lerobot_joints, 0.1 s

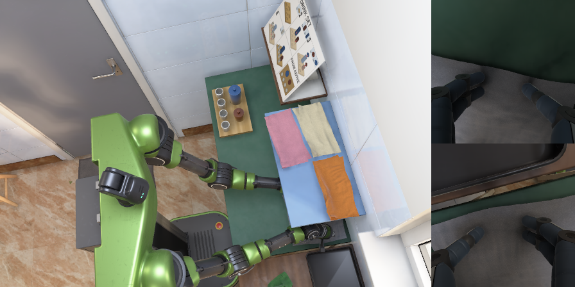R joints -14 23 60 -21 -47 -147, 652 -103 24, 0 0 -100, -99 16 0, 53, tips 0 -36 145, 12 34 146, -12 34 147. L joints -14 24 58 -17 -45 -153, 658 97 24, -1 0 -100, 100 8 -1, 52, tips 0 35 145, 12 -34 147, -12 -34 147. Torso joints 678. Base. Camera 366 -329 1825, -6 40 -91, 98 -16 -13
{"right_j1.pos": -14.4, "right_j2.pos": 23.1, "right_j3.pos": 59.7, "right_j4.pos": -20.6, "right_j5.pos": -47.2, "right_j6.pos": -147.1, "right_grip.pos": 42, "right_thumb_x.pos": 0.0, "right_thumb_y.pos": -35.6, "right_thumb_z.pos": 145.4, "right_index_x.pos": 11.5, "right_index_y.pos": 34.2, "right_index_z.pos": 146.3, "right_middle_x.pos": -11.5, "right_middle_y.pos": 34.3, "right_middle_z.pos": 146.7, "left_j1.pos": -14.3, "left_j2.pos": 24.3, "left_j3.pos": 57.7, "left_j4.pos": -17.0, "left_j5.pos": -45.2, "left_j6.pos": -153.1, "left_grip.pos": 42, "left_thumb_x.pos": 0.0, "left_thumb_y.pos": 35.4, "left_thumb_z.pos": 145.4, "left_index_x.pos": 11.5, "left_index_y.pos": -34.3, "left_index_z.pos": 147.1, "left_middle_x.pos": -11.5, "left_middle_y.pos": -34.1, "left_middle_z.pos": 146.9, "t1.pos": 678.1, "forward.pos": 0.0, "left.pos": 0.0, "turn_left.pos": 0.0}

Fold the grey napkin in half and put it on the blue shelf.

{"right_j1.pos": -14.4, "right_j2.pos": 23.6, "right_j3.pos": 57.8, "right_j4.pos": -21.0, "right_j5.pos": -45.9, "right_j6.pos": -146.5, "right_grip.pos": 42, "right_thumb_x.pos": 0.0, "right_thumb_y.pos": -35.9, "right_thumb_z.pos": 145.4, "right_index_x.pos": 11.5, "right_index_y.pos": 34.5, "right_index_z.pos": 146.4, "right_middle_x.pos": -11.5, "right_middle_y.pos": 34.6, "right_middle_z.pos": 146.7, "left_j1.pos": -14.4, "left_j2.pos": 24.8, "left_j3.pos": 56.0, "left_j4.pos": -17.5, "left_j5.pos": -43.9, "left_j6.pos": -152.4, "left_grip.pos": 42, "left_thumb_x.pos": 0.0, "left_thumb_y.pos": 35.6, "left_thumb_z.pos": 145.4, "left_index_x.pos": 11.5, "left_index_y.pos": -34.0, "left_index_z.pos": 147.1, "left_middle_x.pos": -11.5, "left_middle_y.pos": -34.4, "left_middle_z.pos": 147.0, "t1.pos": 678.1, "forward.pos": 0.1, "left.pos": -0.1, "turn_left.pos": 0.0}
